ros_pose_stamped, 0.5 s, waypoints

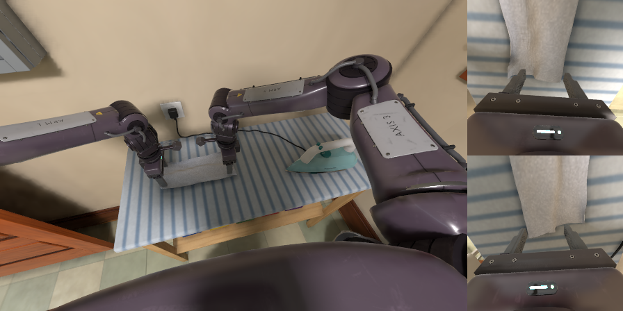R 507 -68 51, 0 0 -100, 100 0 0, 74. L 503 180 51, 1 0 -100, -100 0 -1, 76. Base. Camera 126 -14 631, 57 -12 -81, -20 -98 0
right_pose: {position: {x: 0.5070, y: -0.0677, z: 0.0510}, orientation: {x: 0.707, y: 0.707, z: 0.001, w: 0.002}}
right_gripper: {position: 0.0741}
left_pose: {position: {x: 0.5028, y: 0.1801, z: 0.0511}, orientation: {x: -0.708, y: 0.707, z: -0.003, w: 0.003}}
left_gripper: {position: 0.0757}
base: {forward: 0.0000, left: 0.0000, turn_left: 0.000}

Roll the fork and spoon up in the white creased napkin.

right_pose: {position: {x: 0.5031, y: -0.0682, z: 0.0312}, orientation: {x: 0.707, y: 0.707, z: 0.000, w: 0.000}}
right_gripper: {position: 0.1000}
left_pose: {position: {x: 0.5004, y: 0.1799, z: 0.0320}, orientation: {x: -0.708, y: 0.706, z: -0.005, w: 0.006}}
left_gripper: {position: 0.0995}
base: {forward: -0.0004, left: -0.0009, turn_left: 0.000}
